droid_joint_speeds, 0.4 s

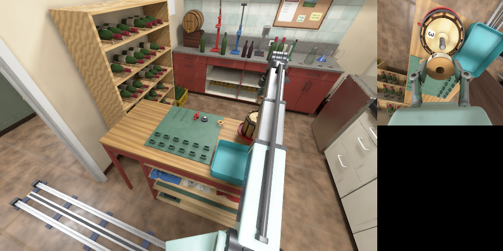R joints 30 107 165 165 0 -107 67, 706 -375 333, 1 0 -100, -99 11 -1, 56. Torso joints 623. Base. Camera 36 157 828, 72 -11 -69, -15 -99 0

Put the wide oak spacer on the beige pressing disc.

[0.06, -0.04, 0.000, 0.000, 0.00, 0.04, -0.06, 0.52, 0.000, 0.000, 0.000, 0.000]
